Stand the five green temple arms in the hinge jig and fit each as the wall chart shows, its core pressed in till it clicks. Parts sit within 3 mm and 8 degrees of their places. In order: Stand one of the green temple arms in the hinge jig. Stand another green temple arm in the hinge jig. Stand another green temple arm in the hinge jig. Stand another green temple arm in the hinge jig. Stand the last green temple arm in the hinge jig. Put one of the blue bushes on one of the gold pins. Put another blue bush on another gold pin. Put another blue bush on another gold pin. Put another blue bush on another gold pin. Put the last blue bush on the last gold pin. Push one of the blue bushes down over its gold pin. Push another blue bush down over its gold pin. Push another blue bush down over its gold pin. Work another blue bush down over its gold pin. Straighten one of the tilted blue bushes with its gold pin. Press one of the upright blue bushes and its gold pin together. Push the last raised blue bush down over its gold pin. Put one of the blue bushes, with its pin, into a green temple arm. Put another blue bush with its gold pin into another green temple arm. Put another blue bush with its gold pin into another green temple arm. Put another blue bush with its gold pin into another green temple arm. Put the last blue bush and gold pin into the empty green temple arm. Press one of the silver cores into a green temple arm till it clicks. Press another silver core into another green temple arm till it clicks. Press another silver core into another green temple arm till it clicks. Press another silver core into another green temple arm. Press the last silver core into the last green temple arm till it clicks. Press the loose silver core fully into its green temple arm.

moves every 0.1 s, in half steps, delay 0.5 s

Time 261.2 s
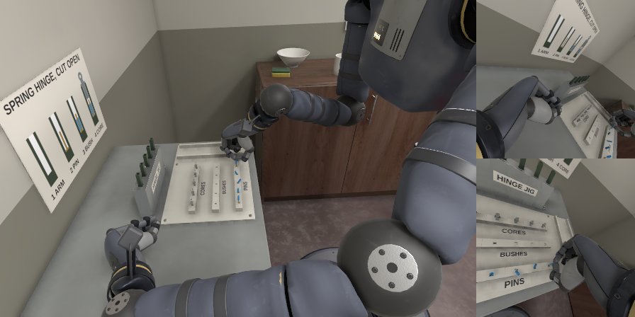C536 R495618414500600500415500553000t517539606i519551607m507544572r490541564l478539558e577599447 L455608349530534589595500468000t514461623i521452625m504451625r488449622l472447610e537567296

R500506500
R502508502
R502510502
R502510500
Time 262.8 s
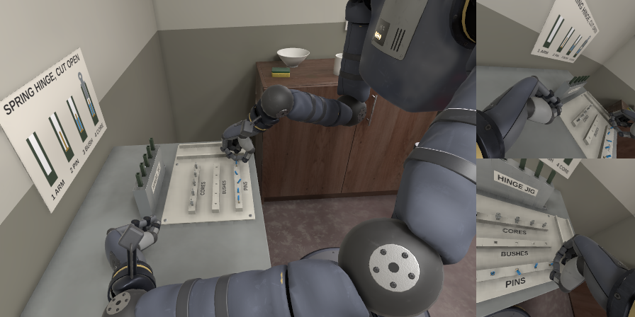C536 R495619414499600500415499553000t517539605i519551606m507544572r490541564l478539558e577599447 L455608349530534589595500468000t514461623i521452625m504451625r488449622l472447610e537567296

R502520502
R502520502
R502520502
hold
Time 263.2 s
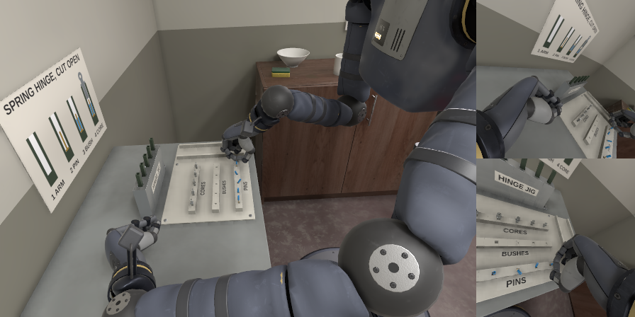C536 R495619414499600500415499553000t517539604i520551606m507543572r490541564l478539558e577599447 L455608349530534589595500468000t514461623i521452625m504451625r488449622l472447610e537567296

R502520502
hold
hold
R502522502
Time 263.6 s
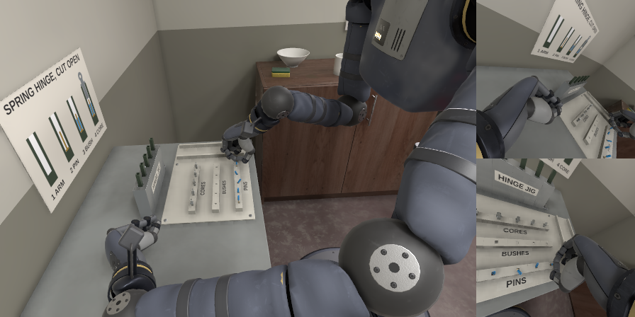C536 R495619414499600499415499553000t517539604i520551605m507543572r490541564l478539558e578599447 L455608349530534589595500468000t514461623i521452625m504451625r488449622l472447610e537567296

R502524502 Li501497500
R502526502
R502528502
R502528504
